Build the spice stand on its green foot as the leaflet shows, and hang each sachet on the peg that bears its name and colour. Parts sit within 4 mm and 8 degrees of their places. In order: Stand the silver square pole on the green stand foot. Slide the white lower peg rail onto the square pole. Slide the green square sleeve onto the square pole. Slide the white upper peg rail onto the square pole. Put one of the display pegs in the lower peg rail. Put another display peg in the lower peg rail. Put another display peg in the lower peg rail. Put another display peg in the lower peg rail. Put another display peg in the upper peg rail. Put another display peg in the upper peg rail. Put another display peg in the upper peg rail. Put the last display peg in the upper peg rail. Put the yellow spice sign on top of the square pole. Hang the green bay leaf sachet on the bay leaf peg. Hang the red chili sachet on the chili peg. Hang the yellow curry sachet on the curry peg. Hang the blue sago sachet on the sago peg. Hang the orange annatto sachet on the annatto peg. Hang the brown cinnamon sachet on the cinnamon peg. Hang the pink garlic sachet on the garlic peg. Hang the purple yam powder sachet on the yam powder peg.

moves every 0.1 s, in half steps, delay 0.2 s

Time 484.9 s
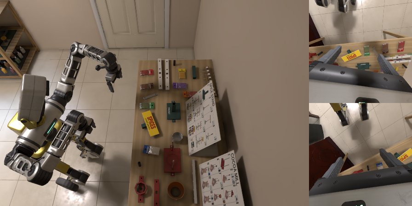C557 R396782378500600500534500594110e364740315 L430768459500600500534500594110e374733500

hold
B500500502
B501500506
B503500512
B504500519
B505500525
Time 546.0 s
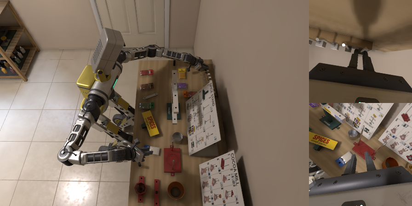C557 R482798361567566534567466434026e374776347 L597842554582557506493500600015e482803567

L490428490
L478416477501502501500
L465410464
L457410456500502500500
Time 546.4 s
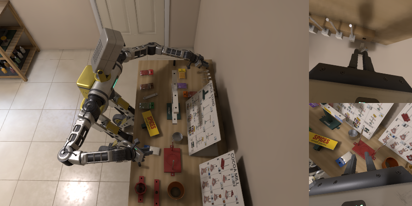C557 R482798361567566534567466434026e374776347 L595829552582557506493500600015e481798571

L451414453
L448420450
L444424446500502500500
L441428443e500478506
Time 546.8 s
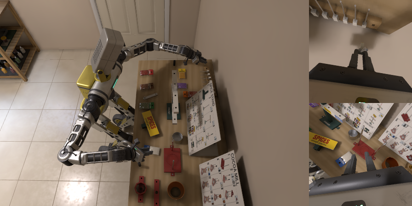C557 R482798361567566534567466434026e374776347 L585810542582557505494499600015e479793575

L440432441500502500500e506476500
L437434438499502501500
L434438438499502501500
L433440437
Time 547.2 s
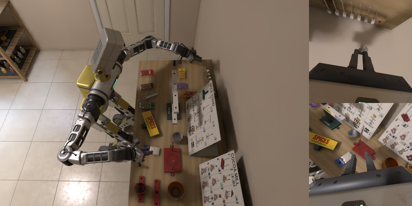C557 R482798361567566534567465434026e374776347 L572794530582557504496499600015e480788576

L433442437500502500500
L431442436
L430444434499502501500
L431448433
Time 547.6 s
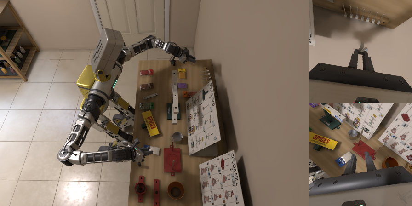C557 R482798361567566534567466434026e374776347 L556780516582557503497500600015e485785570

L430452431500502500500e532458455
L427458428500504500500e523436458
L427464426e520430455
L430478423e516426448
